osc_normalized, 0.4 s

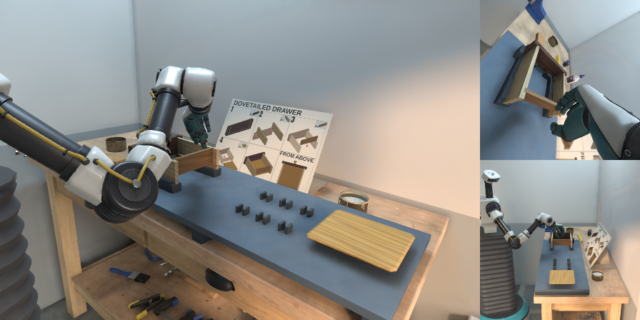R 532 -349 198, 34 -15 -93, 60 80 9, 25, tips 15 26 125, 21 67 125, 4 67 125, -12 67 122, -28 69 109. Base. Camera -281 -792 462, 88 34 -32, 38 -93 4

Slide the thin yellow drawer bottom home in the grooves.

[-0.155, -0.197, -0.004, 0.282, 0.363, -0.416, 0.54, 0.000, 0.024, 0.000, 0.000, -0.002, 0.000, 0.000, -0.014, 0.001, 0.000, -0.009, 0.000, 0.000, 0.000, 0.000, 0.000, 0.000, 0.000]
